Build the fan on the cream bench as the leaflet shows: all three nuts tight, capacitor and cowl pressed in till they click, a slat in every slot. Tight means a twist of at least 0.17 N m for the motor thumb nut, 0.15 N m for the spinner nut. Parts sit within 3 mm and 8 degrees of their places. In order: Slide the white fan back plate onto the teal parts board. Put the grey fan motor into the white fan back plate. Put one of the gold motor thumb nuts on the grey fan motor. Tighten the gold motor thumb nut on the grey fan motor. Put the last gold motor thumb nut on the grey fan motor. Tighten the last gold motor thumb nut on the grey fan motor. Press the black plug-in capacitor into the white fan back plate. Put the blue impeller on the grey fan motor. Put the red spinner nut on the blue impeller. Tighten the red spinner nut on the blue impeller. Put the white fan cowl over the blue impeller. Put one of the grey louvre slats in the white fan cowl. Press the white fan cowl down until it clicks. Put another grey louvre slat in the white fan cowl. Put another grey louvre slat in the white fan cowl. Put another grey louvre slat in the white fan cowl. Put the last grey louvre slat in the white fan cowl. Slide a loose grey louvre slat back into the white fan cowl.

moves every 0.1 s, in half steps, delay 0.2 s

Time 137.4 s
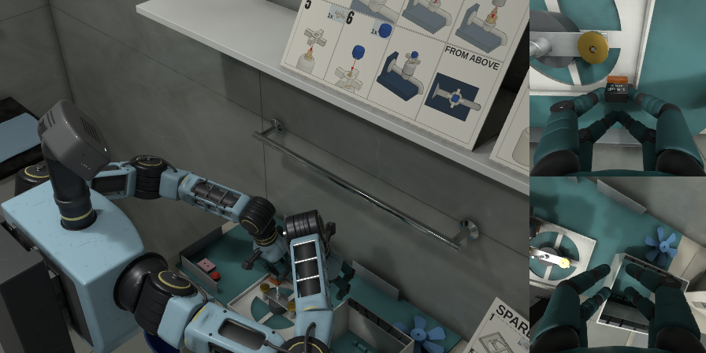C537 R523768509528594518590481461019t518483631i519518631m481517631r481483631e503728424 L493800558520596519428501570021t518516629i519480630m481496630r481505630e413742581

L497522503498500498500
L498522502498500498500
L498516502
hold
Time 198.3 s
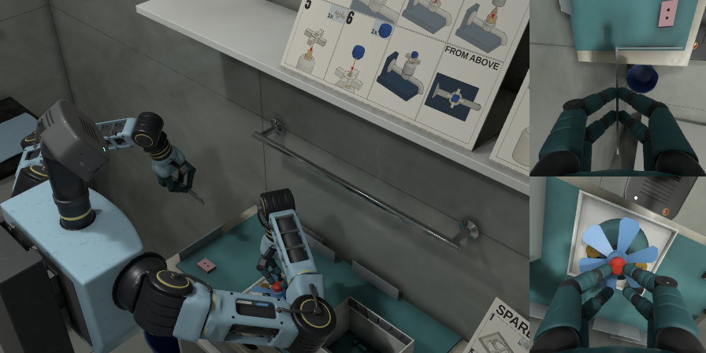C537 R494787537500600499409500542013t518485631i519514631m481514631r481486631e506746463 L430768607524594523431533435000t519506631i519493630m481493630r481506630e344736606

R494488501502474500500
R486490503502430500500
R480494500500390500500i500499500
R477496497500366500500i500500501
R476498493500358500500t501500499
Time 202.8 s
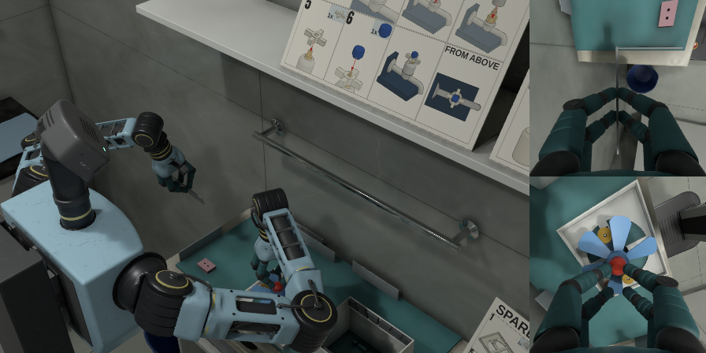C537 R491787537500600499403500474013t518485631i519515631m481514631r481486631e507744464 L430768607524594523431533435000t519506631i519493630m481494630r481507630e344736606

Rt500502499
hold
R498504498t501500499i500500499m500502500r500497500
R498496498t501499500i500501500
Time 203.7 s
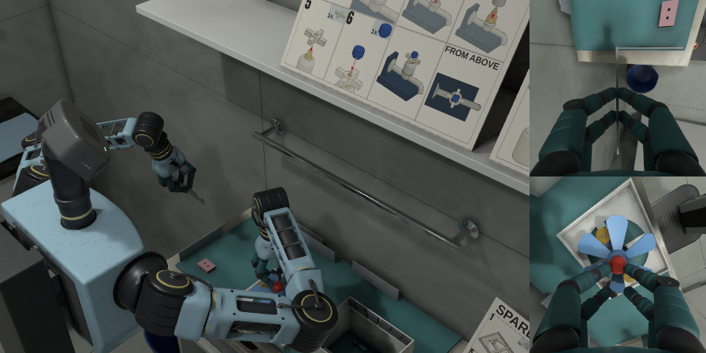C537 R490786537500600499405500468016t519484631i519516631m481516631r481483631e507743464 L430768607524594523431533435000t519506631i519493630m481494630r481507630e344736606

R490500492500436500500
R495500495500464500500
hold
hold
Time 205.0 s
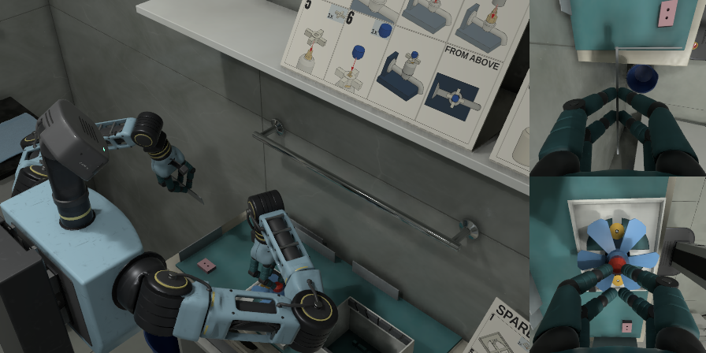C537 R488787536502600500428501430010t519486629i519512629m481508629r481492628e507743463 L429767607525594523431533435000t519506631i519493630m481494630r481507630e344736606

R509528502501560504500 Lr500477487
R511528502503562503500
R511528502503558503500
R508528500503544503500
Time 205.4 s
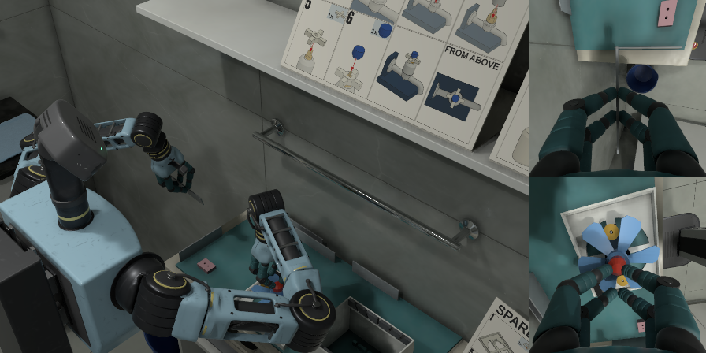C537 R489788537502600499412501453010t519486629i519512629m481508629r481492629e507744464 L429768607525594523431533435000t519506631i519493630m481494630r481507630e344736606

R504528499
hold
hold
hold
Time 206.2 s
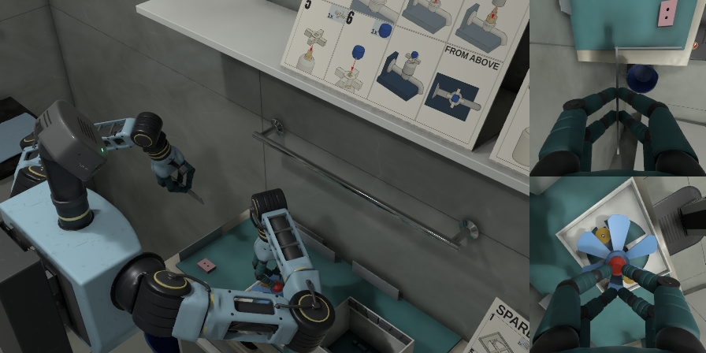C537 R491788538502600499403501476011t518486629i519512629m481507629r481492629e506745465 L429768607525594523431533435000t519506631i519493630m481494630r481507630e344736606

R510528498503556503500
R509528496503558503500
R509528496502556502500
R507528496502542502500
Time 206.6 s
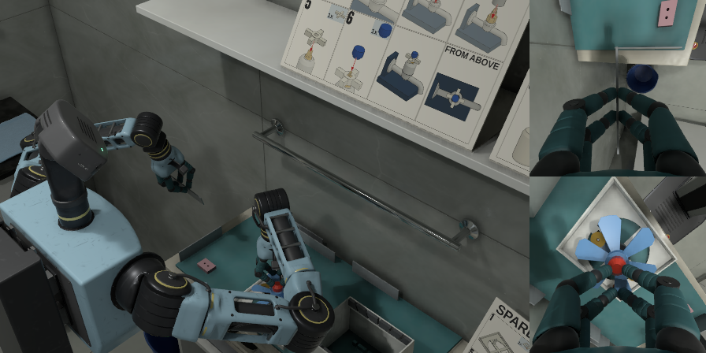C537 R492788538501600498400501505011t518486629i519513629m481507629r481492629e506746465 L429768607525594523431533435000t519506631i519493630m481494630r481507630e344736606

hold
R501528496504512501500
hold
hold
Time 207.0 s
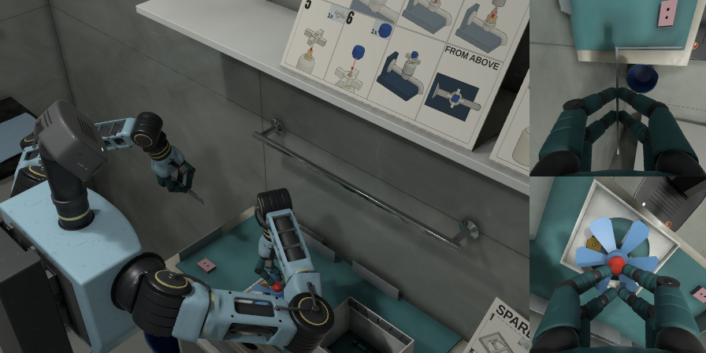C537 R493788538501600498402501522012t518485629i519513629m481507629r481492629e506746465 L429768607524594523431533435000t519506631i519493630m481494630r481507630e344736606

hold
R503528493502514502500
R505528493502524502500
R505528493502534502500
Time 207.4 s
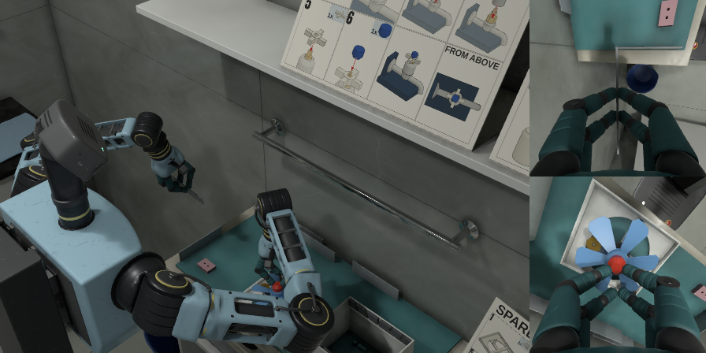C537 R493788538501600499403501524012t518485629i519513629m481507629r481492629e506746465 L429768607524594523431533435000t519506631i519493630m481494630r481507630e344736606

R504528491502536502500
R502526491
R500526492502516502500 Lm500523486r500477486
hold
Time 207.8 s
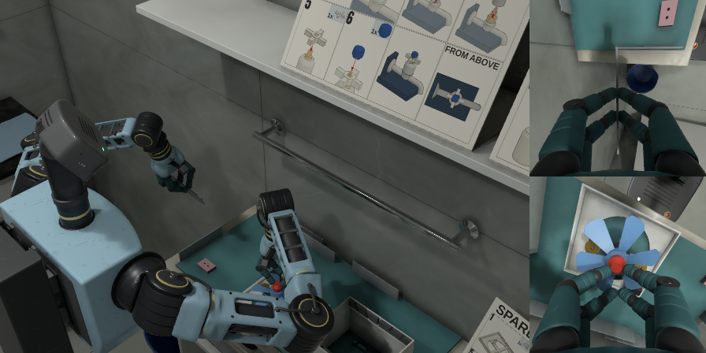C537 R494788538500600499408501540012t517486629i519514630m481507629r481492629e506747464 L430768607524594523431533435000t519506631i519493630m481494630r481507630e344736606

hold
hold
R498504492502500500500t501502500i500495499
R496486493502492500500t500501500i500498500e509478494
R491482496502454500500t500501500i500499500e513466495
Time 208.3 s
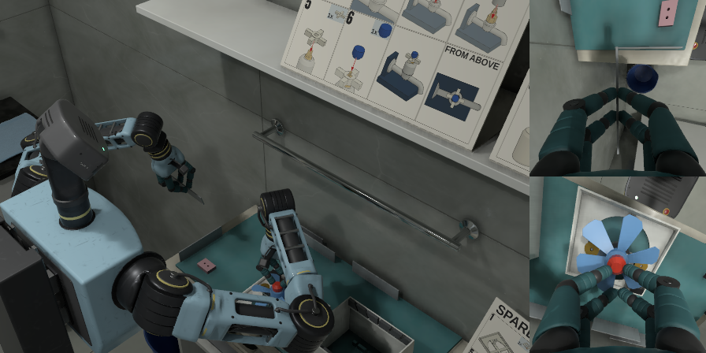C537 R494788538500600499409500542012t517486629i519514630m481507629r481492629e506747464 L429768607524594523431533435000t519506631i519493630m481494630r481507630e344736606

R483484498504412499500t500501500i500499500
R477488497502378502500
R477494497500362502500i500501500m500506501r500495501
R478498493500358500500t501499501m500507502r500493502
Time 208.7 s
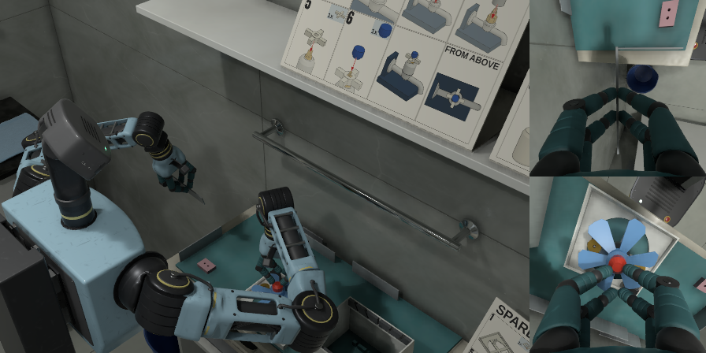C537 R492786537501600500401501513012t517486629i519514630m481507629r481492629e507742464 L430768607524594523431533435000t519506631i519493630m481494630r481507630e344736606

R479500488500356500500t501498502i500502501m500507502r500493502
R482500483500356500500t501498501m500505501
R484500481500362500500m500503501
R489500486500400500500i500501500
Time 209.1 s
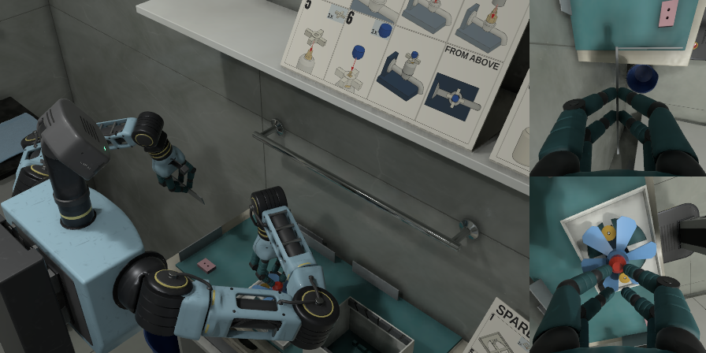C537 R489785536501600500422500438014t518484631i519515631m481514630r481486631e508740463 L430768607524594523431533435000t519506631i519493630m481494630r481507630e344736606

Rr500499500
hold
hold
hold
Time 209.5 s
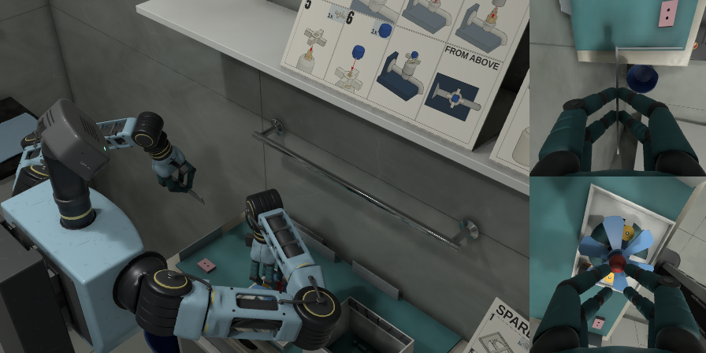C537 R487785535501600500464500407016t518484631i519516631m481516631r481484631e509739462 L430768607524594523431533435000t519506631i519493630m481494630r481507630e344736606

hold
R500508498t500501500i500497499m500496499r500503499
R500518498t500509497i500485494m500484494r500515494
R500530498t500502500i500496499m500496499r500504499
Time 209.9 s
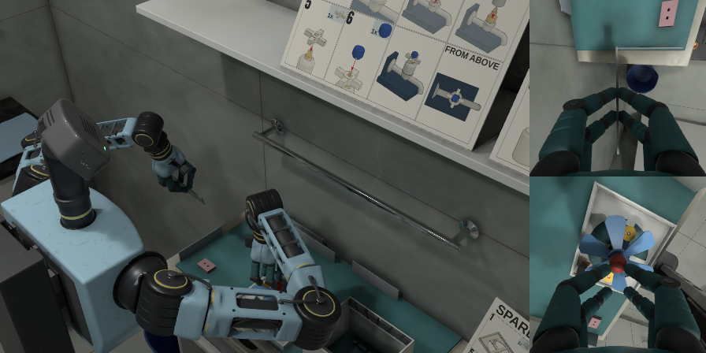C537 R487786535501600500465500406016t518484631i519516631m481516631r481484631e509739462 L430768607524594523431533435000t519506631i519493630m481494630r481507630e344736606

R500534498500502500500t500505498i500491497m500491497r500508497
R502534502500518502500t500502499i500496499m500499499r500501500
R503532505500538502500i500496500m500499499r500501500
R506532509501552504500
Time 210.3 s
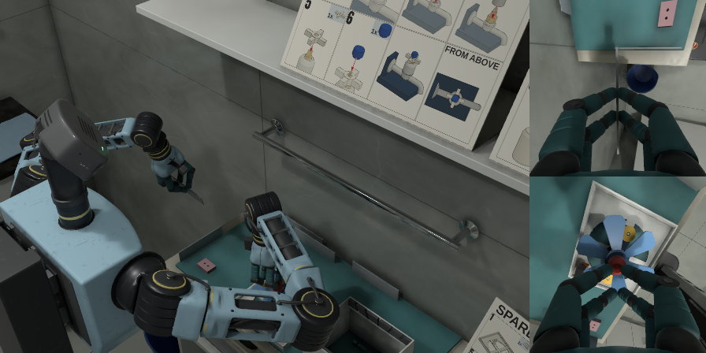C537 R487787534502600499463500407009t518486629i519511628m481506628r481492628e508740462 L429767606525594523431533435000t519506631i519493630m481494630r481507630e344736606

R506530509503560503500
R506530509503562505500
R507528505503560505500
R505528503501544506500
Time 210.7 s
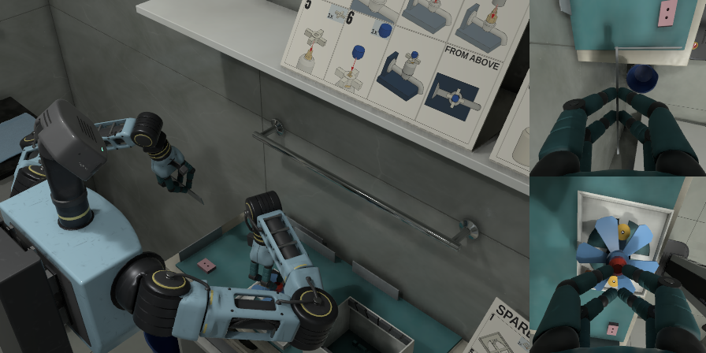C537 R488788536503600499436501423010t518487628i519513628m481507628r481492628e508741463 L429768607524594523431533435000t519506631i519493630m481494630r481507630e344736606

hold
hold
hold
hold
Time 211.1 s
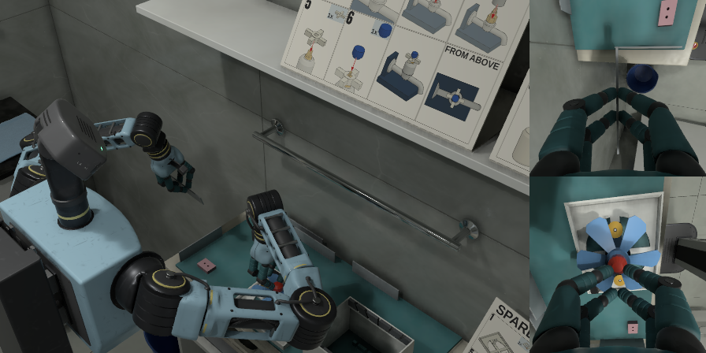C537 R488788537502600499423501436011t518487628i519515629m481507628r481492628e507742464 L429768607525594523431533435000t519506631i519493630m481494630r481507630e344736606

hold
R505526497503520503500
R508526498503540503500
R510526500503556503500
R512526497501562504500
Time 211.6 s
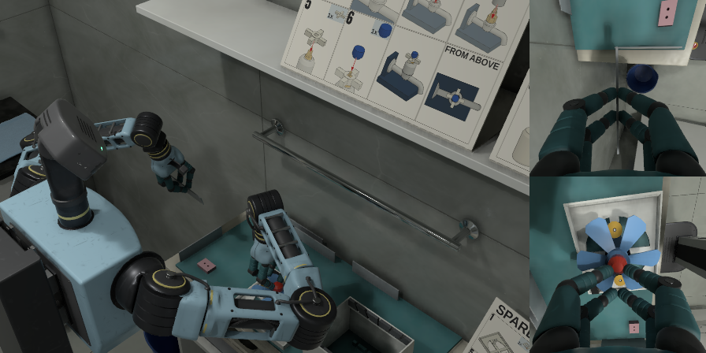C537 R488788537502600499420501440011t518487628i519515629m481507628r481492628e507742464 L429768607525594523431533435000t519506631i519493630m481494630r481507630e344736606

R514526497501564504500
R513524495501560504500
R510524492502544502500
R506522489502526502500
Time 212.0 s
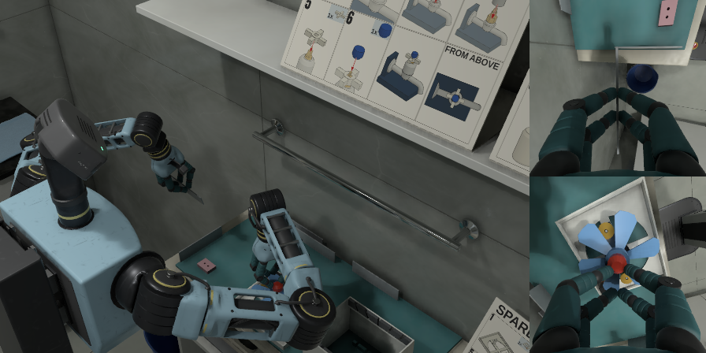C537 R490788539501600499405501469012t517488628i519516630m481507628r481492628e507743465 L429768607524594522431533435000t519506631i519493630m481494630r481507630e344736606

hold
R501522487
hold
hold
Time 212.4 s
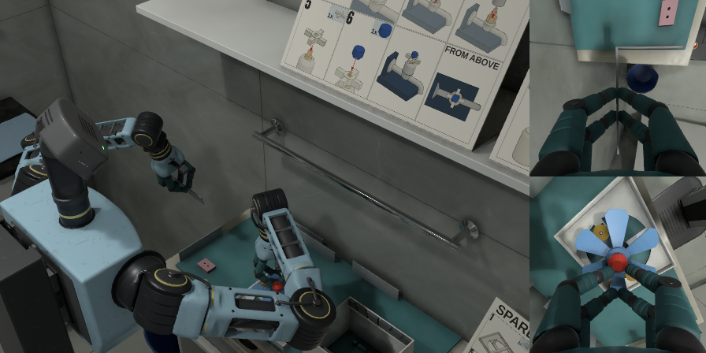C537 R491788539502600500402502483012t517489627i519517631m481507628r481492628e507743465 L429768607524594522431533435000t519506631i519493630m481494630r481507630e344736606

R503522487501518504500
R505522487501532504500
R507522486501544504500
R507522486500546502500
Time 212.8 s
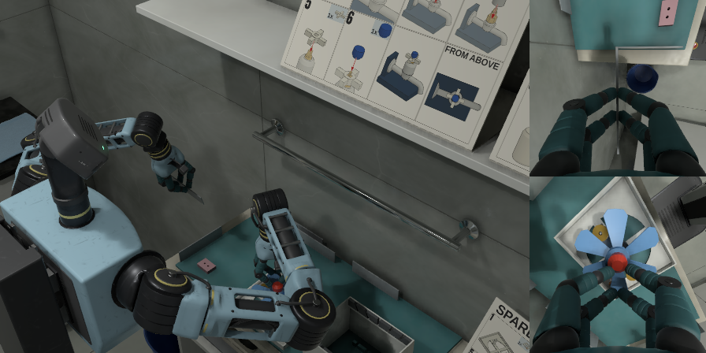C537 R491788539501600500401501489012t517489627i519517631m481507628r481492628e507744464 L429768607524594522431533435000t519506631i519493630m481494630r481507630e344736606

R507522484500548502500t502501501i500489496m500498499r500502499
R506522482500546502500t502502502i500488496m500496499r500504499
R504520483501534504500t502502501i500487495m500495498r500505498
R500520482t502503501i500486495m500495498r500505498
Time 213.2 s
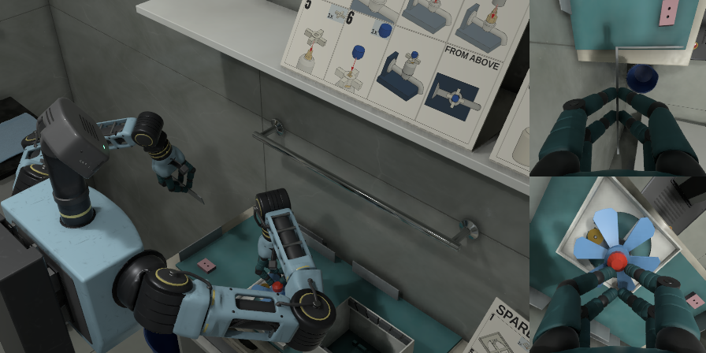C537 R493789540501600500401501514009t516490627i519516631m481507628r481493628e506744464 L430768607524594522431533435000t519506631i519493630m481494630r481507630e344736606

R498520482500510502500i500485494m500494497r500506497
Rt503504500i500483493m500493496r500507496
R496522482498504502500t503505500i500482493m500492496r500508496
Ri500481492m500491496r500509496
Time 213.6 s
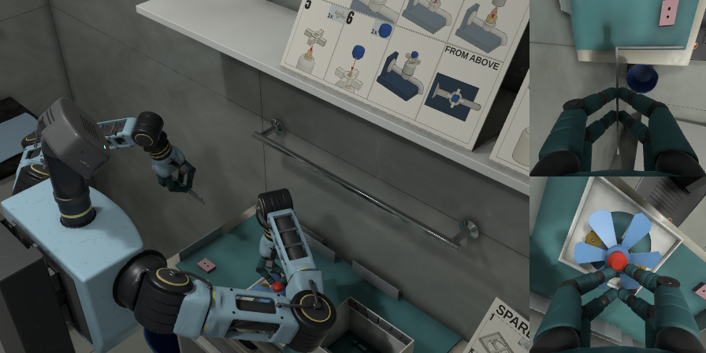C537 R493788540501600500402501522009t516491627i519515631m481506627r481494628e506745464 L430768607524594522431533435000t519506631i519493630m481494630r481507630e344736606

Rt503506499i500480491m500490495r500510495
Rt503507498i500479490m500489494r500511494
R496520482500508502500t503508498i500478490m500488494r500513494
R498520482500520502500i500476489m500487493r500514493
R498520480500530502500t503509497i500475488m500485492r500515492
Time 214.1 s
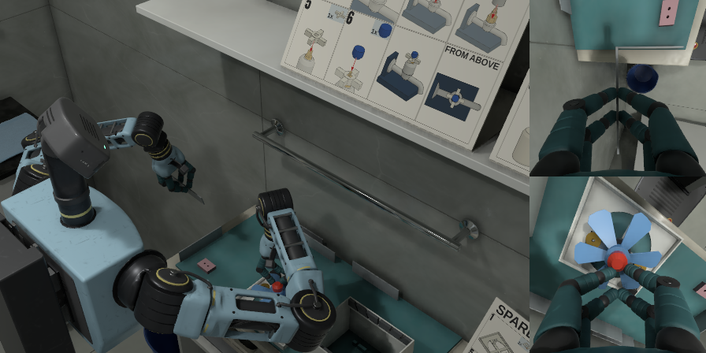C537 R493789540501600500403501522008t516491627i519515631m481505627r481494628e506745464 L430768607524594522431533435000t519506631i519493630m481494630r481507630e344736606

R500520480500536502500
R500520480500532502500t503511496i500474486m500483490r500516490
Ri500474486m500482490r500517489
R493520479t503511496i500473485m500482489r500518489 Lt500488494i500523486m500522487r500477487
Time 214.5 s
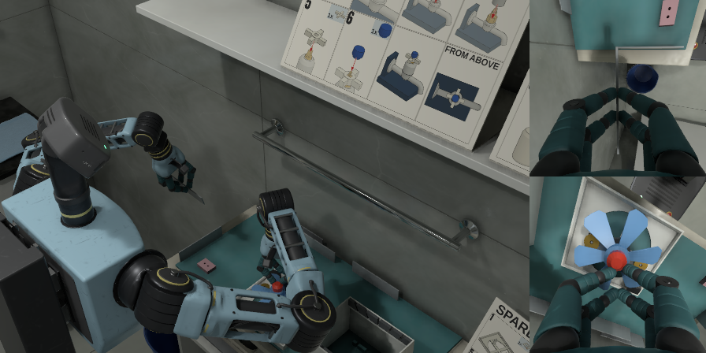C537 R494789540501600500407501537006t516491627i519513630m481505627r481494628e506745464 L430768607524594522431533435000t519506631i519493630m481494630r481507630e344736606

Rt503512496m500481488r500519488
Rt503512495i500472483m500480487r500520487
Rt503513494i500471482m500479486r500521486
R491516479t502513494
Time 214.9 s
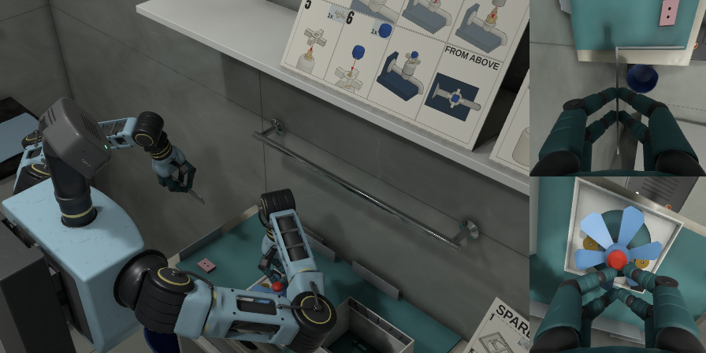C537 R495789540501600500409501542004t516492626i519512630m481505627r481495627e506745464 L430768607524594522431533435000t519506631i519493630m481493630r481507630e344736606

R492496483t502507498i500479489m500485492r500515492
R495470489500492502500t501493505i500500501m500499500r500501500
R490468494500454500500t501486507i500511504m500510503r500490503
R485476497500410500500t501488505i500513504m500511503r500490503
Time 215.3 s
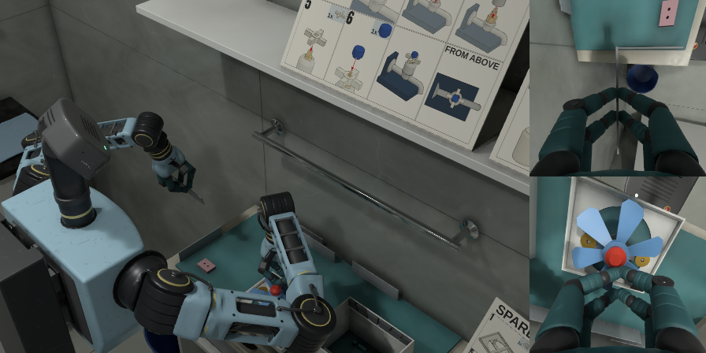C537 R494789538500600500410500543000t518497624i519504627m481505627r481494628e506745463 L430768607524594523431533435000t519506631i519493630m481493630r481507630e344736606

R479488498500376500500t501492503i500511503
R477496497500360500500t500497501i500505501
R478500495500356500500i500502501
R479500488500354500500
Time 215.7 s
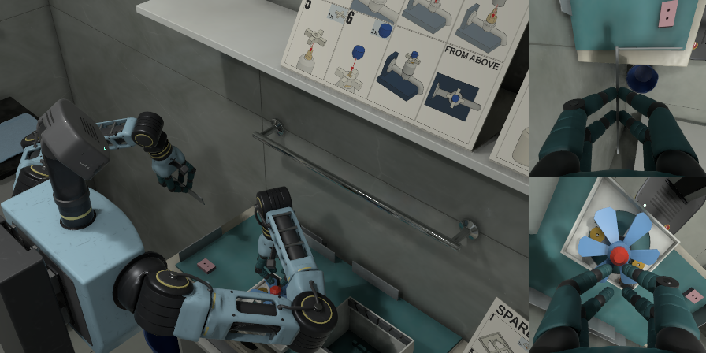C537 R491785537500600499400500495015t519484631i519516630m481515630r481485631e507743464 L430768607524594523431533435000t519506631i519493630m481493630r481507630e344736606

R482500483500356500500r500499500
R485500481500362500500
R492502483500400502500
R498502490500444502500i500496499
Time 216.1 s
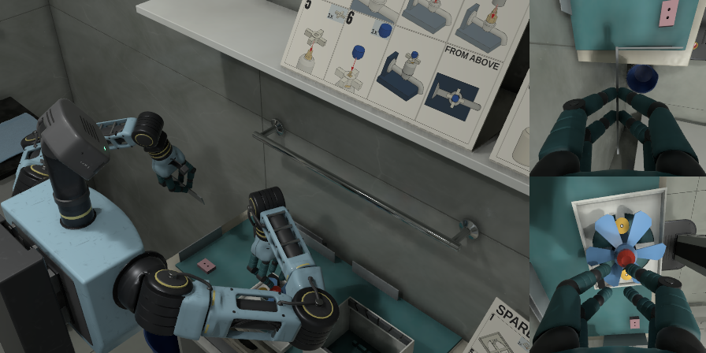C537 R488785536501600500436500423020t518484631i519519632m481516631r481484631e508740463 L430768607524594523431533435000t519506631i519493630m481493630r481507630e344736606

Ri500495499
Ri500494499
hold
Ri500493498
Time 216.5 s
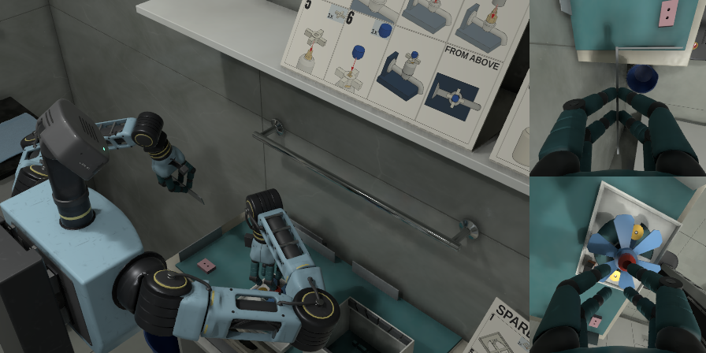C537 R487785534500600499465500406020t518484631i519520632m481516631r481484631e508740462 L430768607524594523431533435000t519506631i519493630m481493630r481507630e344736606

R502508500t500504500i500497499m500496500r500504500
R502516500i500498499
R502528500t500501500i500497499m500500501r500501500
R502540500t500503498i500489497m500495497r500506497
R505544503502510500500i500490498m500495497
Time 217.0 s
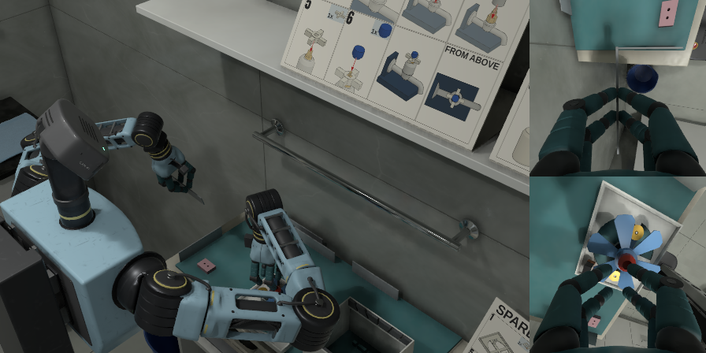C537 R487785534500600499465499406017t518487631i519520631m481513631r481486631e508740462 L430767607524594523431533435000t519506631i519493630m481493630r481507630e344736606

R506542507502528502500m500495498r500505498
R509538512505546503500
R510536518505556503500m500499500r500501500
R510534518507560503500i500494503
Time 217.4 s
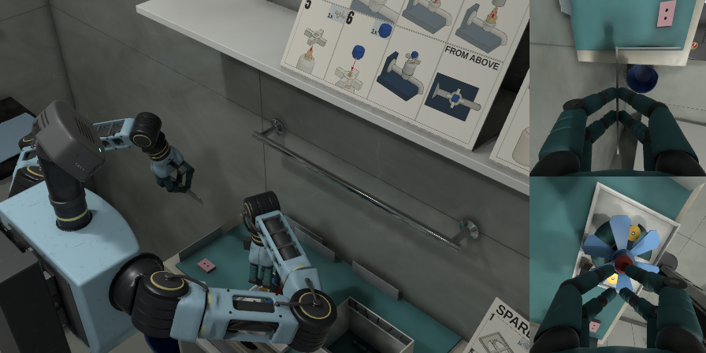C537 R487787533502600497458499409011t518489629i519516626m481509628r481491628e508741463 L429767606525594523431534436000t519506631i519493630m481493630r481507630e344736606

R510530518507562503500
R512526516507552503500
R514518509507534503500
Rt500501500i500483497m500499500r500501500
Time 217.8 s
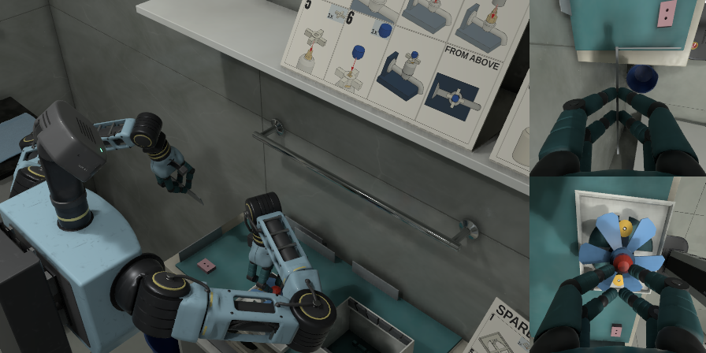C537 R487790536501600497431499428019t518489629i519524631m481508628r481492628e507743464 L429768607525594523431533435000t519506631i519493630m481493630r481507630e344736606

Rt500502500i500481496m500497499r500503499
Rt500502499i500480495m500496498r500504498
Rt500503499i500479495m500496498r500504498
R507510503504504499500i500478494m500495498r500505498
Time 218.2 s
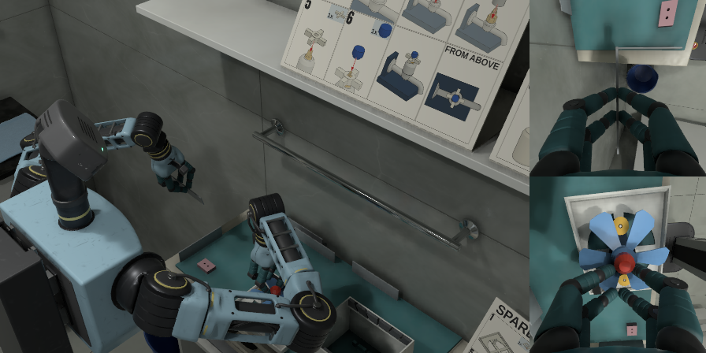C537 R488790536500600498424499436018t518490629i519524631m481507628r481493628e507743463 L429767606524594523431533435000t519506631i519493630m481493630r481507630e344736606

R509510504504522499500t500504498i500477493m500494497r500506497
R512510508504542499500i500476493m500493497r500507497
R514510507502558498500t500505497i500475492m500492496r500508496
R516510507502564498500t500507497i500475492m500490495r500510495e500504500
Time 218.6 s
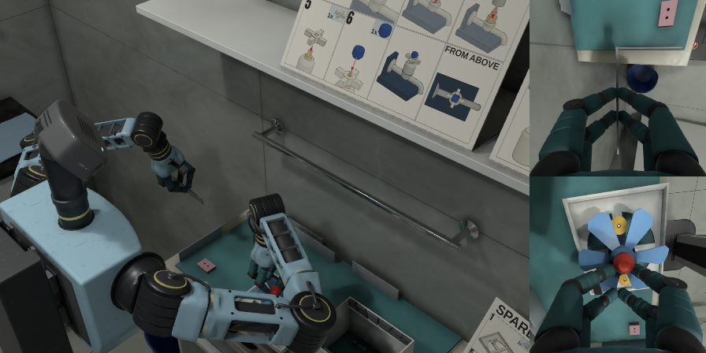C537 R488790536500600499418499443016t518491629i519522631m481506628r481494628e507744463 L429767607524594523431533435000t519506631i519493630m481493630r481507630e344736606

R517510504502566498500t500508497i500474491m500489495r500511495
R517510502504564499500t500509496i500473490m500488494r500512494
R512508499504546499500i500474489m500487493r500513493
Rt501510495i500474489m500486492r500514492
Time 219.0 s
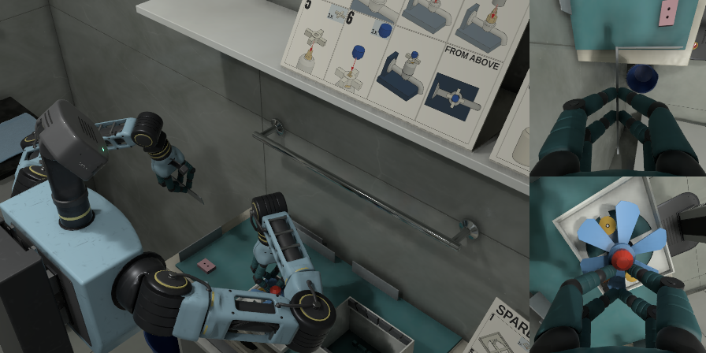C537 R490790538499600499403499475010t518491628i519518630m481506627r481495628e507744464 L429768607524594522431533435000t519506631i519493630m481493630r481507630e344736606

R507508494502512498500t501510495i500474488m500485491r500515491
Rt501511495i500474488m500484491r500516491
Ri500474487m500483490r500517490
Rt500512494i500474486m500482489r500518489
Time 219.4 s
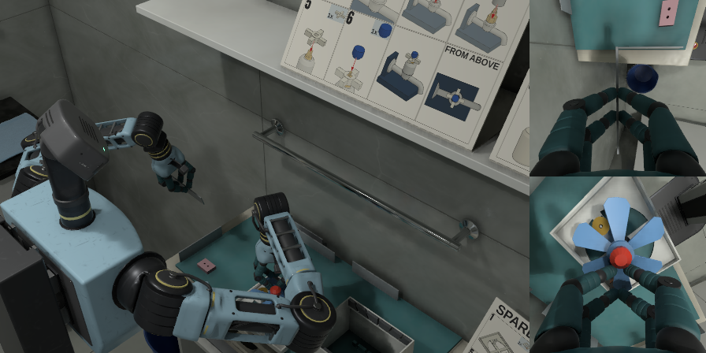C537 R490790539500600500401500486006t519492628i519514630m481506627r481495627e507745464 L430768607524594522431533435000t519506631i519493630m481493630r481507630e344736607

R506506490500512500500i500473486m500481489r500519489
R510506492500532500500t500513494i500472485m500480488r500520488
R512506491500550500500t500514493i500471484m500479487r500521487
R514506491500562500500
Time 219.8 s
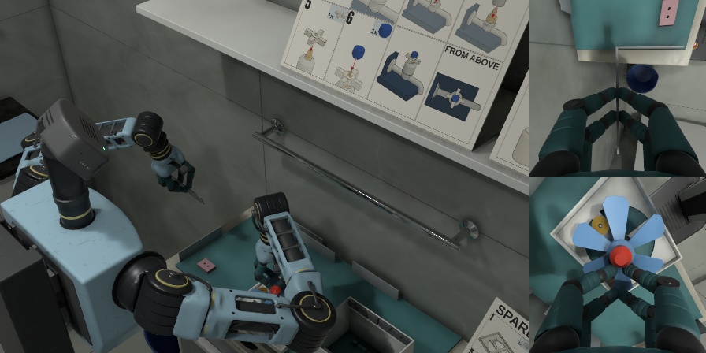C537 R491790539500600500400500492004t519492628i519513629m481505627r481495627e507745464 L430768607524594522431533435000t519506631i519493630m481493630r481507630e344736607

R513506487498566500500t500512493i500474484m500477485r500522485
R512502487498568500500t500513494i500476485m500476485r500524485
R508502488498558500500t501491505i500507504m500507504r500493504
R504502491500538498500t501498502i500495499m500495499r500505499
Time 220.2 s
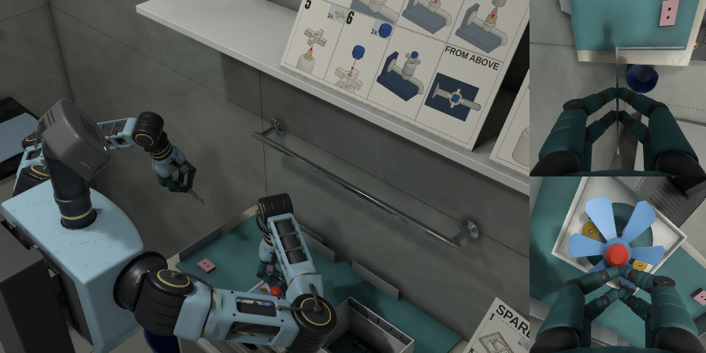C537 R493791538499600500404500527000t518496626i519506627m481505627r481495627e506746463 L430768607524594522431533435000t519506631i519493630m481493630r481507630e344736607

Rt501506498i500483492m500484492r500516492
Rt501491504i500503502m500505502r500495502
Rt501489504
Rt501491504r500494502
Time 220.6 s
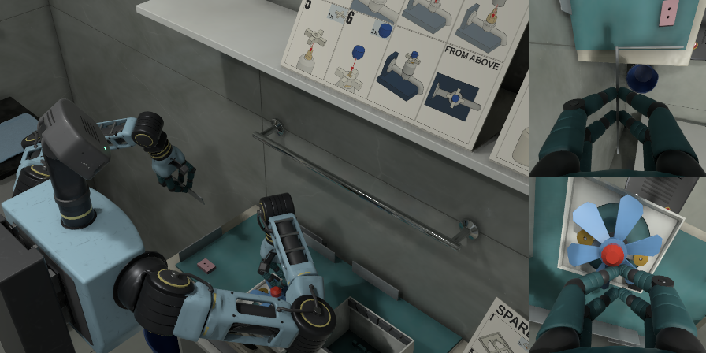C537 R494791538500600500409500542000t517496628i519508629m481506629r481494629e506746463 L430768607524594522431533435000t519506631i519493630m481493630r481507630e344736606

Rt501491504
Rt502490504
R501500496500500500500t502489504
Rt502487505
Rt502486505
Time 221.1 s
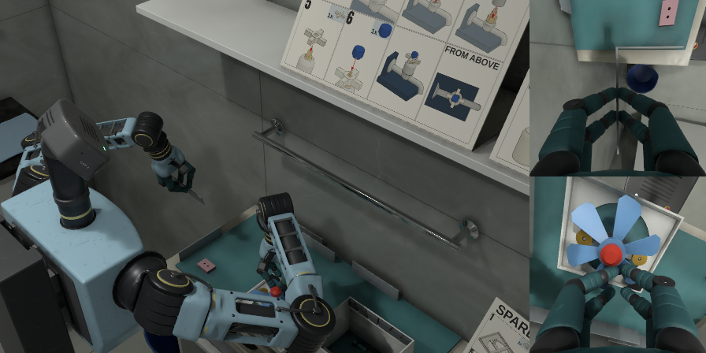C537 R493790538500600500409500542001t517494628i519511631m481512631r481489631e506746463 L430768607524594522431533435000t519506631i519493630m481493630r481507630e344736606

Rt502489504
hold
R498498498t501489500i500509500m500509500r500491500
R498492498t501485498i500514500m500514500r500486500
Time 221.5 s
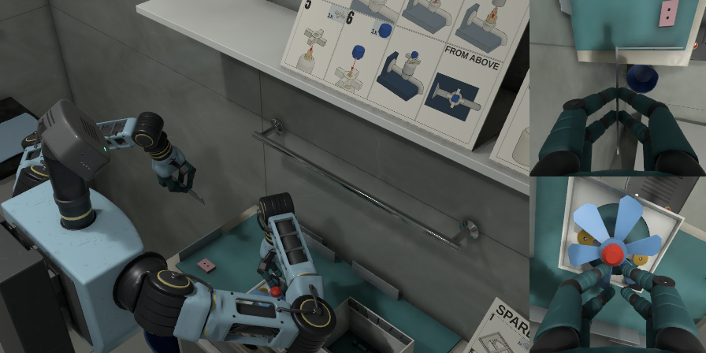C537 R494790538500600500409500542014t519481634i519511631m481512631r481488631e506746463 L430768607524594523431533435000t519506631i519493630m481493630r481507630e344736606

R500484498t500489497
R500478498t499500498
R500476498t499506499
R500476498t499506500
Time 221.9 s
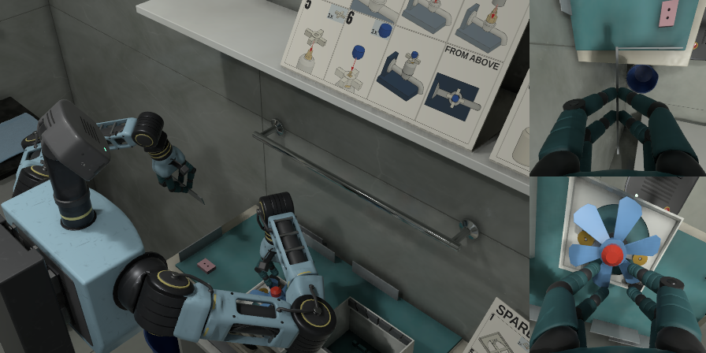C537 R494789538500600500409500542040t520467632i519524631m481524631r481476631e506746463 L430768607524594523431533435000t519506631i519493630m481493630r481507630e344736606

R497480497500488500500
R492486492500454500500
R486494485500418500500
R483498479500394500500
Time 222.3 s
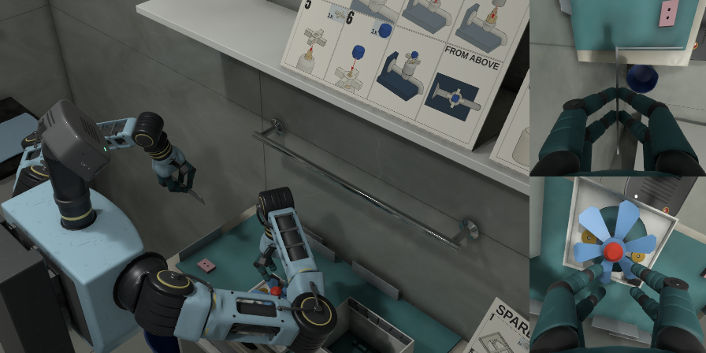C537 R493785538500600500408500538035t519474631i519525631m481526631r481475631e507744464 L430768607524594523431533435000t519506631i519493630m481493630r481507630e344736606

R483500477500384500500
R483500477500380502500
R483500479500378502500
R481500478500378500500
